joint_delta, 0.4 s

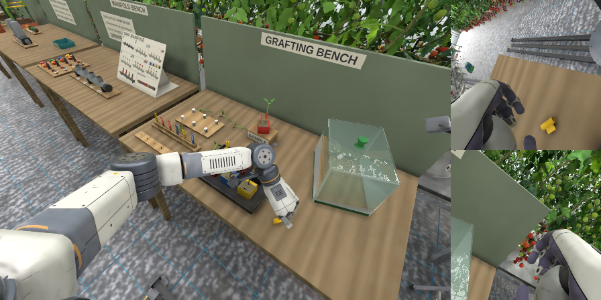R joints 56 69 -45 127 29 -91 71, 549 -375 344, 35 -19 -92, 81 -43 40, 20, tips 16 23 106, 17 71 107, 6 44 74, -10 40 66, -21 39 59. L joints 60 14 -81 73 101 -67 -101, 491 -66 48, 19 -24 -95, 79 61 0, 20, tips 16 -23 107, 17 -71 108, 7 -44 74, -10 -40 66, -22 -39 59. Torso joints 771. Base. Head 15 45. Camera 129 21 665, 68 18 -71, 26 -97 0

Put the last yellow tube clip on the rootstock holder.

R500499500500499499500501t500500501i500500500m500500500r500500500l500500500 L494501503494506501467499t500500500i501500500m500500500r500500500l501500500 B500500500
